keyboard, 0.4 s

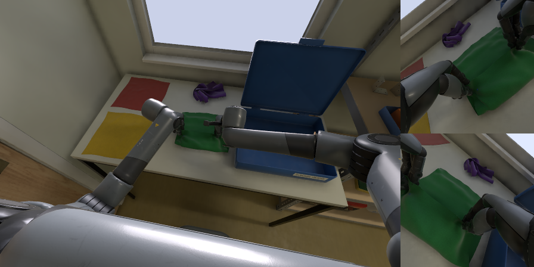R 78 647 432, -12 98 -16, 4 17 99, 0, tips 15 42 123, 24 49 124, 6 50 126, -13 47 121. L -94 650 446, 8 97 -21, -30 -18 -94, 0, tips 17 -43 124, 24 -54 126, 6 -50 126, -13 -47 121. Base. Head 10 56. Camera 1476, 0 83 56, 100 0 0

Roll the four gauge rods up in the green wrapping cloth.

R> f1
